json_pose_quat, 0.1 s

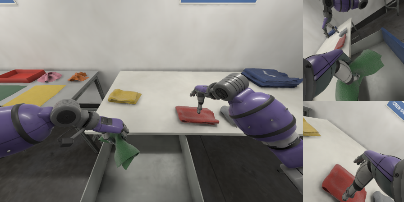R 587 -232 938, 14 0 -99, 99 1 14, 96, tips 15 -12 123, 21 104 125, 4 106 125, -13 107 122. L 409 146 876, 1 -1 -100, -28 96 -2, 15, tips 23 -35 122, 20 -66 125, 4 -64 124, -12 -61 122. Base. Head 0 40. Camera 181 0 1290, 76 0 -65, 0 -100 0
{"right": {"position": [0.587, -0.232, 0.938], "rotation": [0.050, 0.702, 0.709, 0.051], "gripper": 0.096, "thumb": [0.015, -0.012, 0.123], "index": [0.021, 0.104, 0.125], "middle": [0.004, 0.106, 0.125], "ring": [-0.013, 0.107, 0.122]}, "left": {"position": [0.409, 0.146, 0.876], "rotation": [0.006, -0.142, 0.990, -0.008], "gripper": 0.015, "thumb": [0.023, -0.035, 0.122], "index": [0.020, -0.066, 0.125], "middle": [0.004, -0.064, 0.124], "ring": [-0.012, -0.061, 0.122]}, "base": [0.000, 0.000, 0.000], "head": [0.001, 0.701]}

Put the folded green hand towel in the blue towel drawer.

{"right": {"thumb": [0.015, -0.013, 0.122], "index": [0.021, 0.106, 0.124]}, "left": {"position": [0.386, 0.142, 0.866], "rotation": [0.001, -0.077, 0.997, -0.008], "gripper": 0.000, "thumb": [0.018, -0.054, 0.115], "index": [0.020, -0.051, 0.120], "middle": [0.004, -0.058, 0.122], "ring": [-0.013, -0.061, 0.122]}}
